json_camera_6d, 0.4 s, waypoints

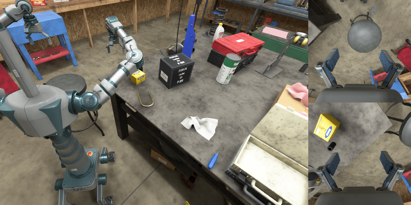R -280 -372 1156, -5 66 75, -100 -4 -3, 96. L -726 -378 1004, -6 69 72, -99 5 -14, 96. Base. Camera 1728, 6 -69 -72
{"right": {"position": [-0.280, -0.372, 1.156], "rotation": [-0.008, 0.750, -0.661, -0.999, -0.041, -0.034], "gripper": 0.096}, "left": {"position": [-0.726, -0.378, 1.004], "rotation": [0.133, 0.719, -0.682, -0.989, 0.052, -0.138], "gripper": 0.096}, "base": [0.000, 0.000, 0.000]}

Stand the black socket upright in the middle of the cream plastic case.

{"right": {"position": [-0.206, -0.342, 1.223], "rotation": [-0.188, 0.780, -0.597, -0.982, -0.163, 0.097], "gripper": 0.069}, "left": {"position": [-0.726, -0.378, 1.004], "rotation": [0.133, 0.719, -0.683, -0.989, 0.051, -0.139], "gripper": 0.096}, "base": [0.000, 0.000, 0.000]}
